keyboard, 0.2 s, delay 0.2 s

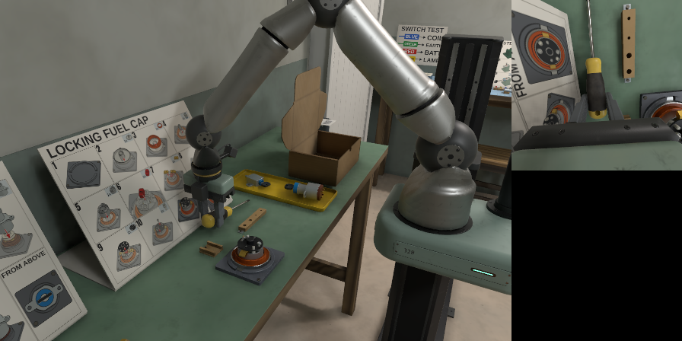R -101 497 833, 4 100 7, 87 0 -50, 32. Base. Camera 1327, 0 40 91, 100 -1 0

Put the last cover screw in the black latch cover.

> f4 x31
